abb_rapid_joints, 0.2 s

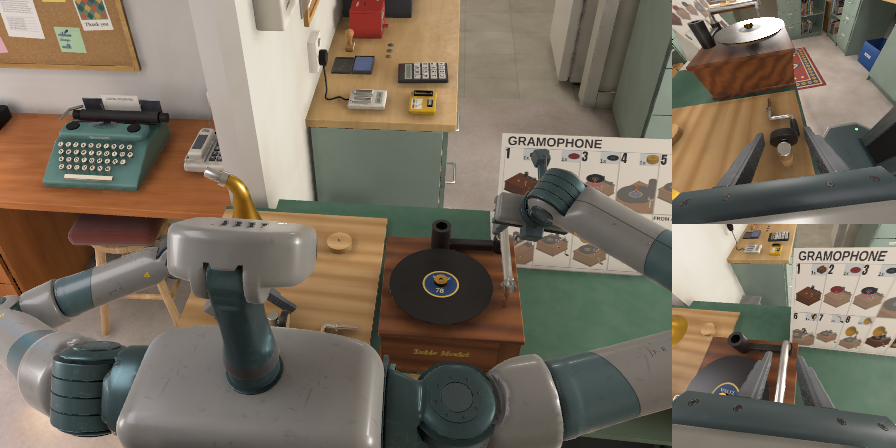R joints 101 76 -88 130 -105 71 60, 574 -362 1072, 58 13 -81, 0 -99 -16, 44. L joints 48 53 -60 129 -91 57 -29, 447 79 906, -2 -74 -67, -100 3 0, 72. Torso joints 690. Base. Camera -389 -190 1940, 74 13 -66, 12 -99 -6
T_ROB_R: MoveAbsJ [100.8,76.2,-88.1,130.2,-105.1,70.8,60.5], vmax, fine, tool0;
T_ROB_R: g_MoveTo 43.9;
T_ROB_L: MoveAbsJ [48.2,53.1,-59.7,128.7,-90.7,57.3,-29.1], vmax, fine, tool0;
T_ROB_L: g_MoveTo 71.9;
Set_torso [690.1];
Set_base [0.0,0.0,0.0];

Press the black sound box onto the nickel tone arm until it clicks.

T_ROB_L: MoveAbsJ [48.3,53.0,-59.7,128.5,-90.4,57.4,-29.3], vmax, fine, tool0;
Set_base [-0.2,0.0,0.0];
